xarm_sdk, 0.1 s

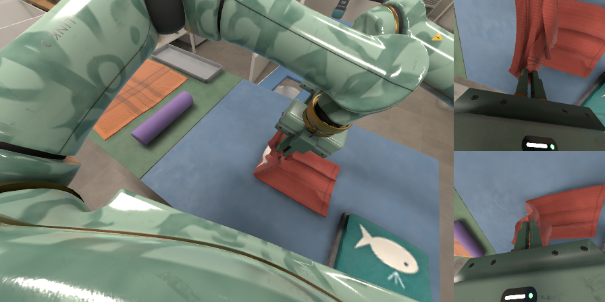R 523 -85 979, 4 19 -98, -24 -95 -20, 4. L 376 -50 982, 5 20 -98, -23 -95 -21, 8. Base. Camera 152 21 1302, 47 16 -87, 32 -95 0
right.set_servo_cartesian([523.4, -85.2, 978.7, -168.5, 0.4, -13.9])
right.set_gripper_position(34)
left.set_servo_cartesian([376.0, -49.6, 981.6, -168.1, -0.2, -13.7])
left.set_gripper_position(59)
base.move(0.0, 0.0, 0.0)

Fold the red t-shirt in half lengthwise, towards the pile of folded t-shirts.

right.set_servo_cartesian([530.8, -48.1, 979.5, -168.2, 0.0, -11.6])
right.set_gripper_position(0)
left.set_servo_cartesian([382.0, -18.9, 981.0, -167.7, 0.1, -11.3])
left.set_gripper_position(53)
base.move(-4.2, -13.1, -2.0)
